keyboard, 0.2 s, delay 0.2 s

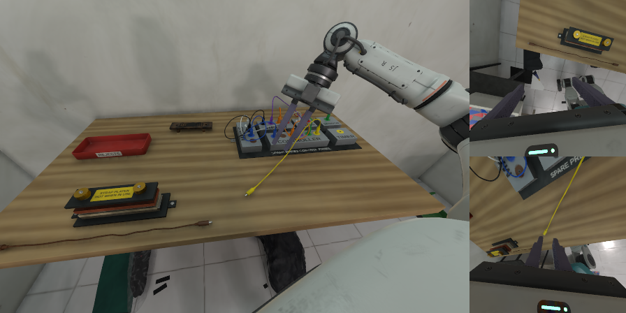R 133 285 379, -39 88 -26, 84 23 -49, 26. L -449 152 60, 0 100 0, 88 0 48, 128. Base. Head -29 42. Camera 439, 0 66 75, 100 0 0

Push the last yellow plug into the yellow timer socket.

R> a22 f17 s15 k7 e4
